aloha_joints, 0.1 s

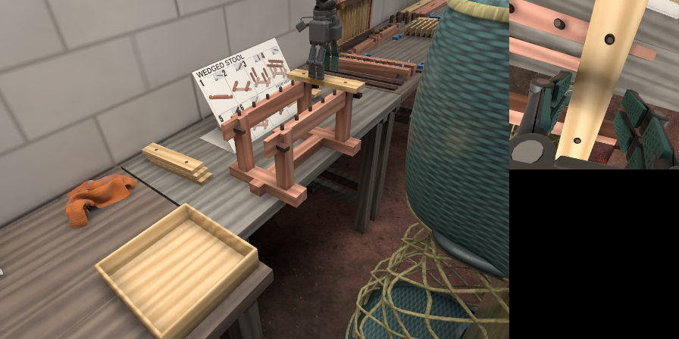R joints 160 25 23 133 -45 -46 55, 518 -168 1057, 0 0 -100, -9 -100 0, 66. Torso joints 619. Base. Camera 37 747 1438, 54 -61 -59, -79 -60 -10
[2.791, 0.443, 0.408, 2.322, -0.778, -0.805, 0.963, 0.59, 0.619, 0.000, 0.000, 0.000]

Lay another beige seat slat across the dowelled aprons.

[2.816, 0.488, 0.377, 2.283, -0.771, -0.867, 0.899, 0.59, 0.619, 0.000, 0.000, 0.000]
